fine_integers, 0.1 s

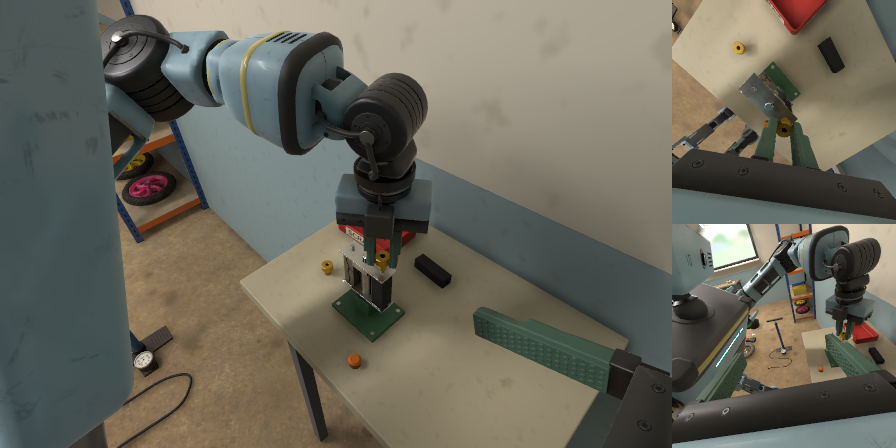R 390 -139 325, -20 94 -29, 98 21 0, 110. L 527 85 160, 0 0 -100, 69 -72 0, 20. Base. Camera 303 -190 541, 37 65 -67, 84 -54 -7
38964,-13870,32518,-12408,-15310,-9204,11000,52655,8486,16012,-29124,-11709,-88,1959,0,0,0

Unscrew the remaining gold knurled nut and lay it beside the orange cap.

38955,-13859,32498,-12409,-15309,-9204,11000,52657,8484,16112,-25812,-17841,-77,0,-2,0,0
